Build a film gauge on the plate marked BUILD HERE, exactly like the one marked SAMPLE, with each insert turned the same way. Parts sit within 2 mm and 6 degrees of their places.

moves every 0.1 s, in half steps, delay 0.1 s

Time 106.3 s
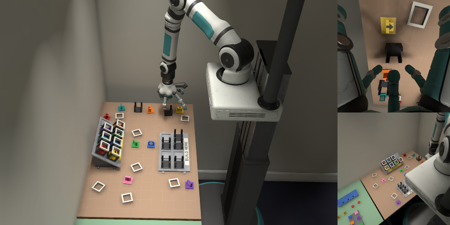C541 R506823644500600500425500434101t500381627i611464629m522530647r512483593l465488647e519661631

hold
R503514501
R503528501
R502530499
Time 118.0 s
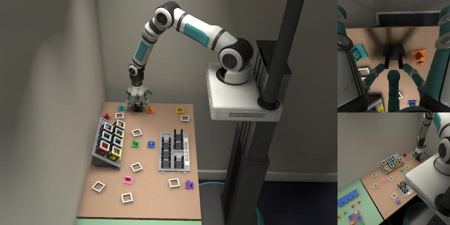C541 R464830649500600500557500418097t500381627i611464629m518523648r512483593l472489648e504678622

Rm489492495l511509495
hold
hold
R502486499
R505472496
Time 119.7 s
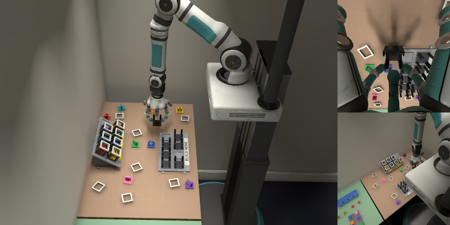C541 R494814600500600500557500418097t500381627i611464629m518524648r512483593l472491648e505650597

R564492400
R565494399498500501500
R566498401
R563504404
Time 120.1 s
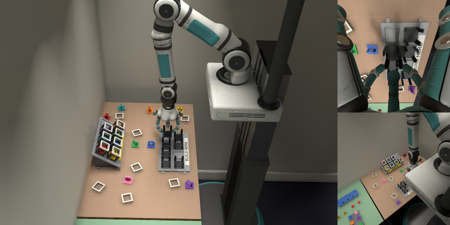C541 R509813578500600501558500419097t500381627i611464629m518524648r512483593l472491648e503648578

R552528423
R538548445
R522552468
R513540485
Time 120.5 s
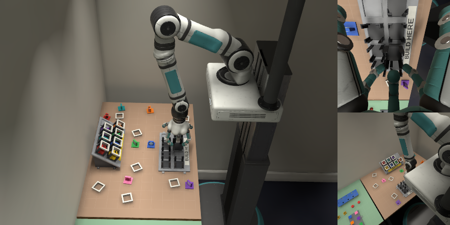C541 R520819560500600501558501419097t500381627i611464629m518524648r512483593l472491648e500656556

R507522497
hold
R501498502500498500500
R501498502
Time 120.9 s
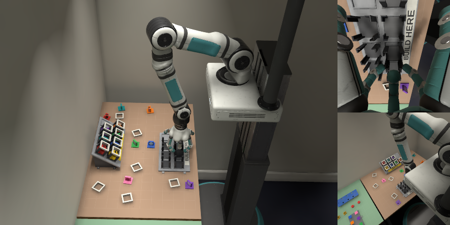C541 R521824558500600500558500419097t500381627i611464629m518524648r512483593l472491648e498663552

hold
hold
hold
R502498504
R503498505
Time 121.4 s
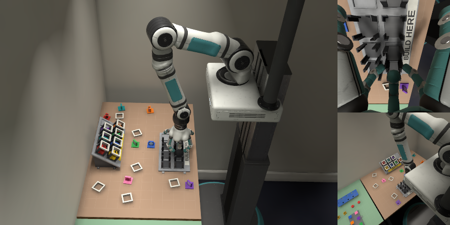C541 R521824558500600500559500419097t500381627i611464629m518524648r512483593l472491648e498663552

hold
hold
hold
R503506501500502500500
R503512501
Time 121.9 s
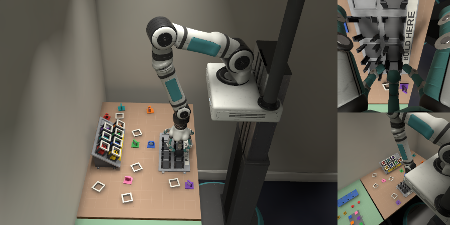C541 R521824559500600500559500419097t500381627i611464629m518524648r512483593l472491648e498663552

R501514502
R501512502
R501510502
R501508502
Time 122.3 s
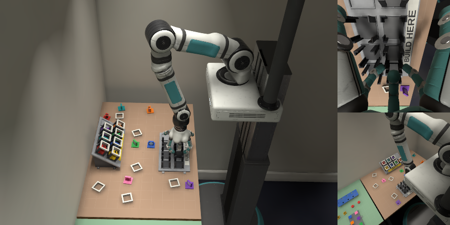C541 R521827558500600500558500419097t500381627i611464629m518524648r512483593l472491648e496666552

hold
Rm496497498l504501498
Rm494495497l507501497
Rm492493496l508501497
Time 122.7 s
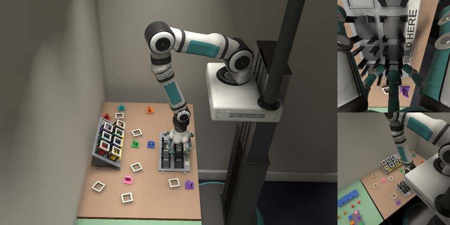C541 R521828558500600500558500419097t500381627i611464629m518524648r512483593l472491648e496668552

Rm499502498l504501497
Rm502506499l501501498
Rl499501499
Rm503507500l496501501
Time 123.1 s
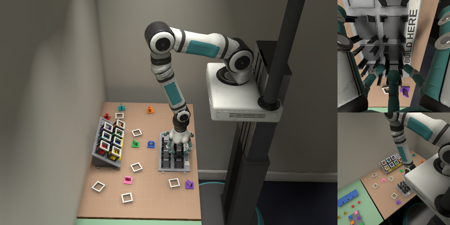C541 R521828558500600500558500419099t500381627i611464629m520527647r512483593l473491646e496668552

Rm504506501l493499503
Rm502501501l492498503
Rm500498501
Rl493495503
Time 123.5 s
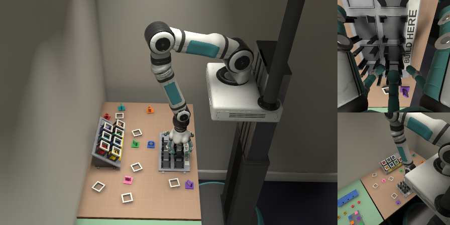C541 R521828559500600500558500419104t500381627i611464629m523533648r512483593l470492647e496668552

Rl494494502
Rl494493502
Rm500499500l495493502
hold
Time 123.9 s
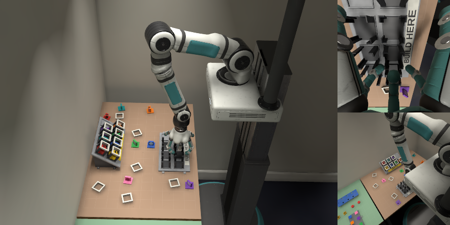C541 R522828559500600500558500419102t500381627i611464629m522530648r512483593l470490648e496667552

Rl495496501
Rl495497501
R499496503l494498501
R499488503l494499501
R501476502l495501501
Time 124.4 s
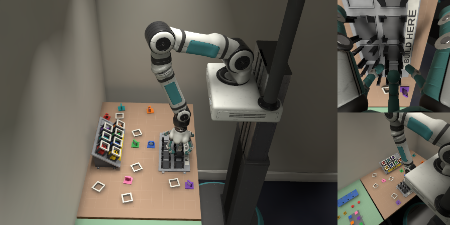C541 R522828559500600500558500419102t500381627i611464629m523530648r512483593l469489648e496667552

R494466505l499503500
R460472528500502500500l503502499
R423486553m500501499
R402496568499502503500l503500499
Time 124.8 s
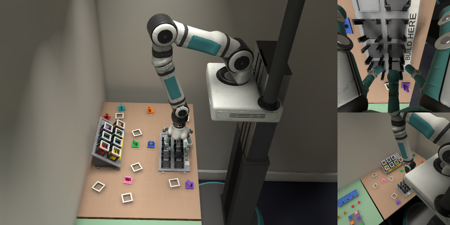C541 R517822561500600500558500418102t500381627i611464629m523530648r512483593l466490649e498660557

R398502570499504503500l502499499
R405508562
R417510554501502502500m500501499
R439516540
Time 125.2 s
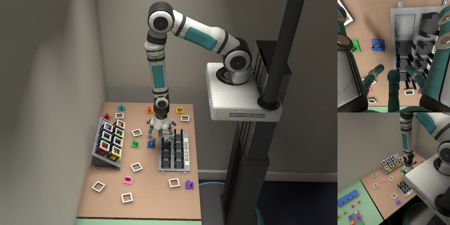C541 R495823575499600499556500417102t500381627i611464629m522530647r512483593l469490647e497658576

R463522524
R485514511
R497502504
hold
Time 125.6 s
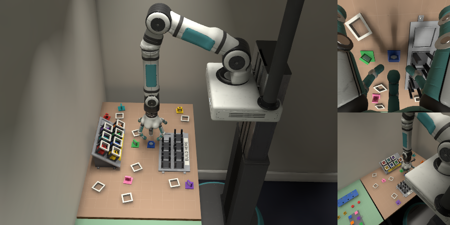C541 R486827581499600500556501417102t500381627i611464629m522531646r512483593l469490647e495663581

hold
hold
R498514501
R496530502
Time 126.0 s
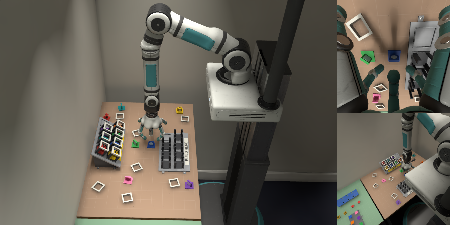C541 R486827581498600500555501417102t500381627i611464629m522531646r512483593l469490647e495663581

R499532503
R501524502
R501514502
R503504501
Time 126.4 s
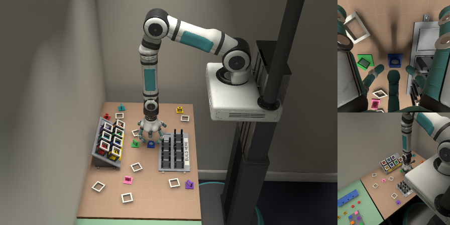C541 R485833581498600500555501417102t500381627i611464629m522531646r512483593l469490647e493669581

hold
hold
Rm497495502l505502501
hold
Rl505502501
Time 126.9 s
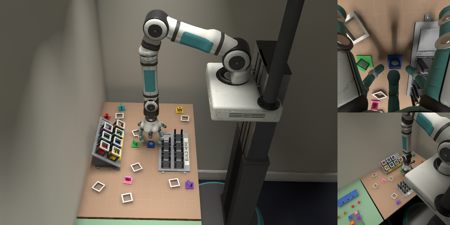C541 R485834581498600500555501417102t500381627i611464629m522531647r512483593l470490647e492670581

Rm497495501l507502499
Rm496495501l508503499
Rm496494500l508503499
Rm495493499l505502499
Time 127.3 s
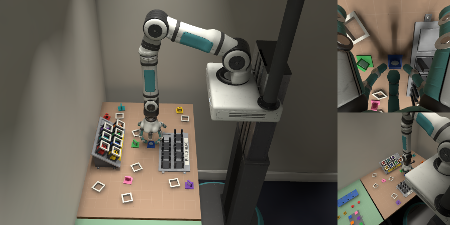C541 R485834581498600500555501417098t500381627i611464629m519526649r512483593l476492648e492669581

Rm494492497
hold
Rm494492497l502501499
Rm493493497l504502498
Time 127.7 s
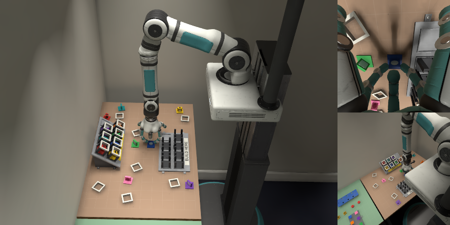C541 R485834581498600500555501417092t500381627i611464629m514519648r512483593l481494647e492669581

Rm493493497l505503497
R503496501m492493496l507504496
R503486501m491492494l509506495
R504474500m490492494l510507495
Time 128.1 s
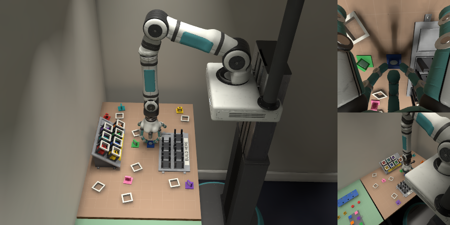C541 R485834581498600500555501417090t500381627i611464629m513516648r512483593l480493647e493669581

R516452492
R536436483
R561438469500498500500
R583450459
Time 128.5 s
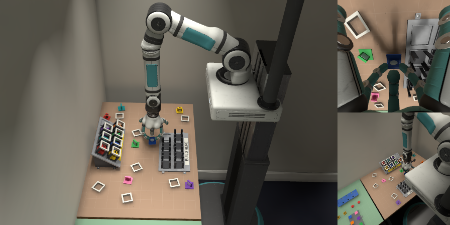C541 R489824579498600500555501417090t500381627i611464629m512516648r512483593l480493648e496660579

R593470454501496497500
R595484453
R588492457499498498500
R577494462499498498500
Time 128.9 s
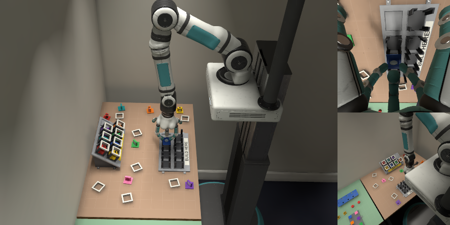C541 R508817569499600501557501418090t500381627i611464629m512516648r512483593l480493648e500653569

R556504474
R537512485497498499500
R520510495
hold
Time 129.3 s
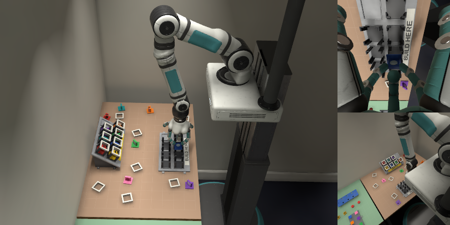C541 R521817563500600500558500419090t500381627i611464629m512516648r512483593l480493648e500655559

hold
hold
R500506500500504500500
R500514500500506500500
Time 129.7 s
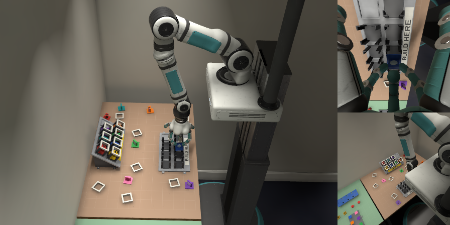C541 R521818563500600500559500419090t500381627i611464629m512516648r512483593l480493648e499656559

R501516502500504500500
R501518502
R501526502
R504534503
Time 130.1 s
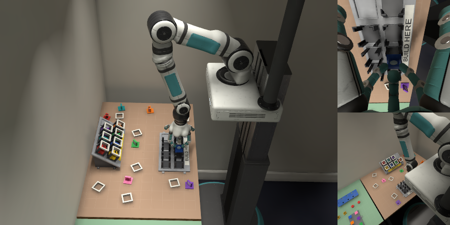C541 R521822562500600500556500417090t500381627i611464629m512516648r512483593l480493648e498660558

R504534503
R501528502
R501520502
R503512501
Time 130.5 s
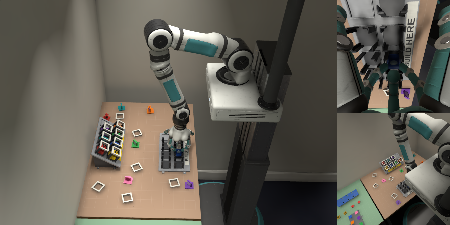C541 R521829562500600500556500417090t500381627i611464629m512516648r512483593l480493648e494669557

hold
hold
Rm503504500l495499500
Rm503505500
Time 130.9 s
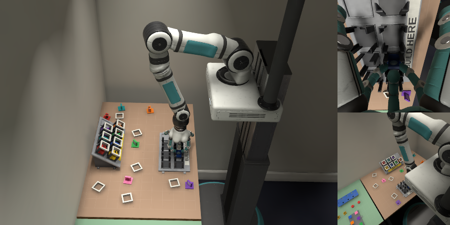C541 R521831562500600500556500417090t500381627i611464629m512516648r512483593l481493647e494670557

Rm503505500l494498500
Rm503505500l495498500
Rm501501500l499499500
Rm499499500l501500500
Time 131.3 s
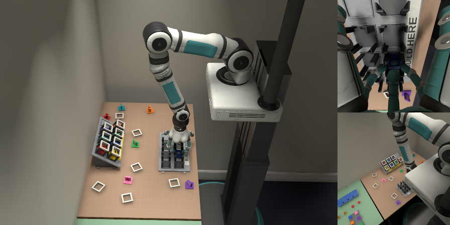C541 R521831562500600500556500417094t500381627i611464629m515521648r512483593l476492647e494670557

hold
Rm499498500
hold
hold
R502478504
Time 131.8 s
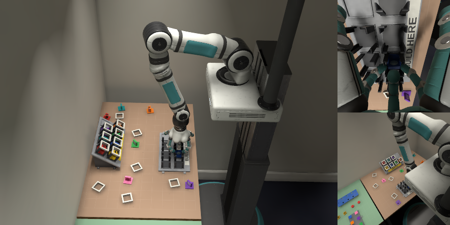C541 R521831562500600500556500417093t500381627i611464629m515520648r512483593l476491647e494670557

R501456506500502500500
R492442526500508500500
R480442551500516500500m501501500l499500500
R467464580500528500500
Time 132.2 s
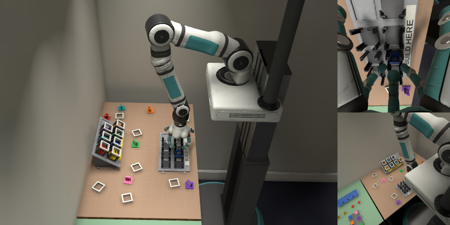C541 R520823564500600500554500416093t500381627i611464629m515520647r512483593l476491647e496661561

R460488598500538500500m501501499
R457500606500544500500
R458502604500548500500
R459504601502550499500m500501500
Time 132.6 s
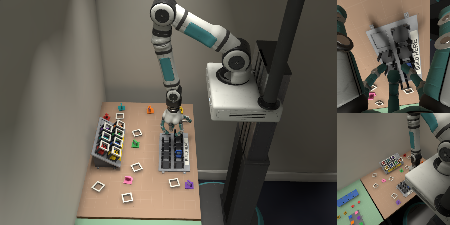C541 R513818581500600499534499406094t500381627i611464629m515521647r512483593l476491647e500655587

R458506599503552501500
R456508600501554502500
R458508599500554500500
R458508599500552500500
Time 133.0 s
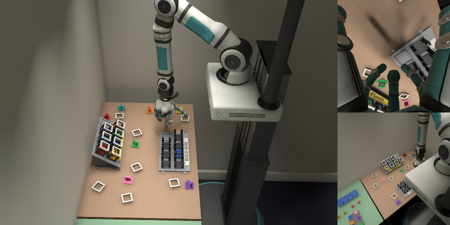C541 R503820604500600500495500400094t500381627i611464629m515521647r512483593l475491647e505656606

R456506600500552500500
R457506602501550502500
R459506601503546501500
R461506596502538499500
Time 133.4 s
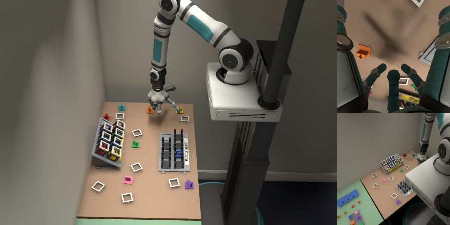C541 R492822629500600500451500413094t500381627i611464629m515521647r512483593l475491647e510660618

R466510582500530500500
R476516558501520502500
R487522533503510501500
R495514513502504499500
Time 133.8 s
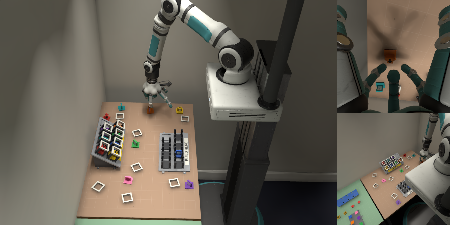C541 R484825647500600500432500427094t500381627i611464629m515521647r512483593l475491647e512666626

hold
hold
hold
hold
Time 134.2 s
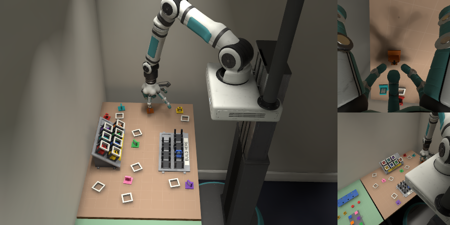C541 R483827649500600500431500428094t500381627i611464629m515521647r512483593l475491647e511669627

R502500499
R502508499
R503522496
R503528496501502502500
R504528498
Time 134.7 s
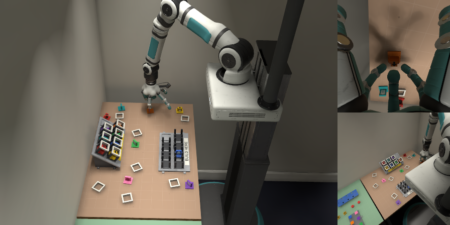C541 R483829649500600500431500428094t500381627i611464629m515521647r512483593l475491647e510671627

R504520498
hold
hold
hold
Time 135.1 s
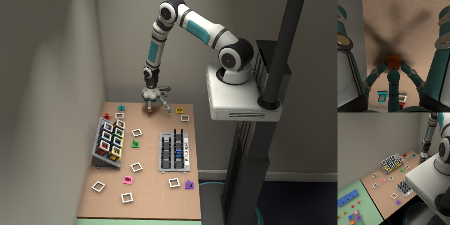C541 R483834649500600500430500428094t500381627i611464629m515521647r512483593l475491647e510675628

hold
hold
hold
R501498497
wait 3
Rm497495501l506503500
hold
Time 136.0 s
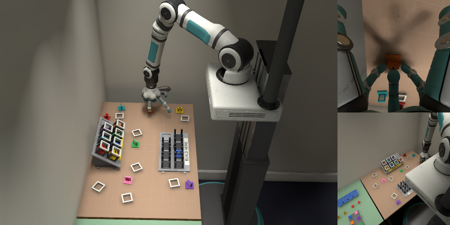C541 R483834649500600501430500428094t500381627i611464629m515521647r512483593l475491647e509675628

Rm496495500l507503500
Rm497496499l504501499
Rm495494498l506502498
Rm493492496l508503496
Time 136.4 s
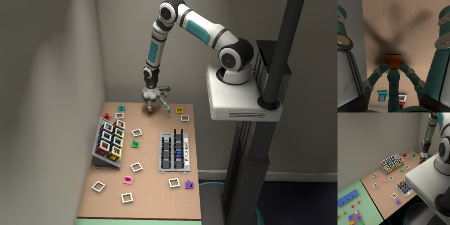C541 R483834649500600501430500428092t500381627i611464629m513518648r512483593l480493648e509675628

Rm492491495l510504495
Rm491491494l511505494
Rl511507494
Rm490492494l511508494
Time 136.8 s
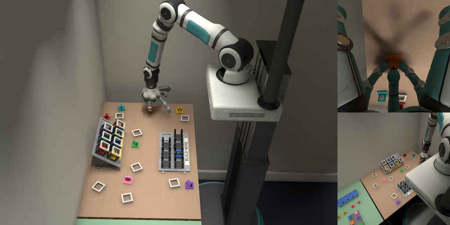C541 R483834649500600500430500428090t500381627i611464629m513516648r512483593l481492648e509675628

hold
hold
R502486499
R505472496500498500500
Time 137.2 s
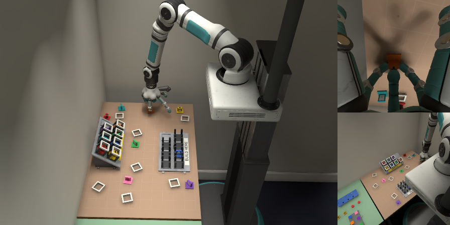C541 R483834649500600500430500428090t500381627i611464629m513516648r512483593l481493647e509675628

R519458474500486500500
R535450448500472500500
R550458428500456500500
R559474417500442500500
